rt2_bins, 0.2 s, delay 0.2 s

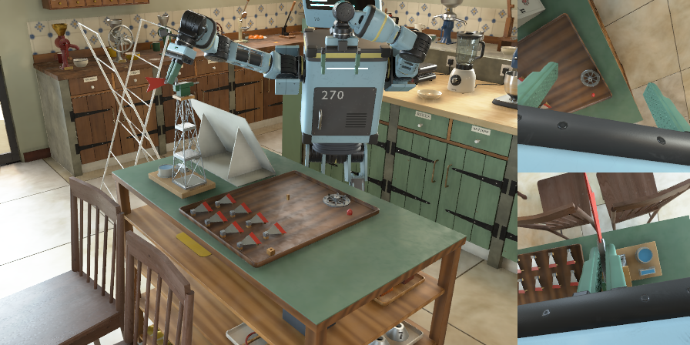R 508 -662 1306, 33 -39 -86, -76 -65 1, 7. L 361 -64 1306, 0 0 -100, 0 100 0, 110. Base. Camera 2199 -320 1692, -92 -2 -40, -2 100 -1

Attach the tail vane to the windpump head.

0 128 128 126 128 128 128 255 128 128 128 128 128 128 0 128 128 128
